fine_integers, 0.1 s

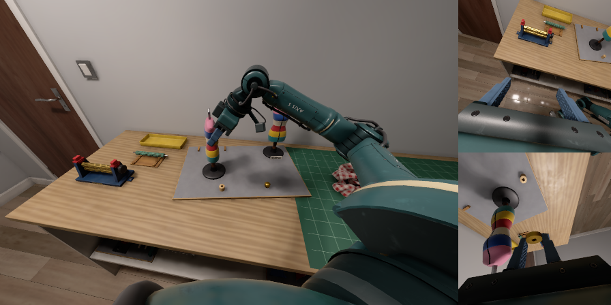R 491 -187 264, 35 42 -84, -77 64 0, 30. L 442 446 314, 52 -35 -78, -56 -83 1, 92. Base. Head -28 38. Camera 106 -40 525, 70 -37 -61, -47 -89 0
49144,-18693,26379,-10984,23516,3227,3039,44193,44613,31356,26665,-8133,9385,9213,0,0,0,-4841,6576

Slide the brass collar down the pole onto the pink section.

51509,-19978,30447,-11864,23153,3494,2559,44200,44601,31329,26675,-8121,9395,9213,-1,-5,5,-4838,6576
